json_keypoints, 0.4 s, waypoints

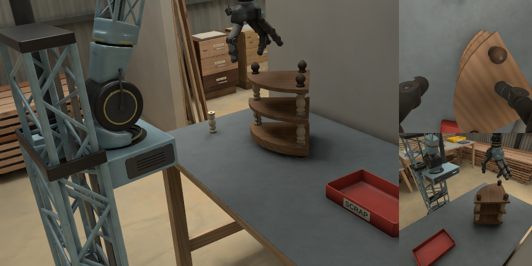R 632 114 354, 0 0 -100, 100 3 0, 95, tips 0 -66 176, 30 125 157, 0 53 178, -30 125 157. Base. Camera -301 -1013 684, 48 78 -39, 82 -56 -10
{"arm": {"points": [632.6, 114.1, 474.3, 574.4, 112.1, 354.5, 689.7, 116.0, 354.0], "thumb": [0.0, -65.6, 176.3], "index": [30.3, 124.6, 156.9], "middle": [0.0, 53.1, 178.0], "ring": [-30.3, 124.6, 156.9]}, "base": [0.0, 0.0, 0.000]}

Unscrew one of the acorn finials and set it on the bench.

{"arm": {"points": [649.5, 130.2, 470.5, 616.0, 155.9, 350.4, 682.9, 103.5, 350.6], "thumb": [0.0, -51.7, 175.7], "index": [30.3, 124.1, 157.5], "middle": [0.0, 34.1, 178.0], "ring": [-30.3, 124.1, 157.5]}}
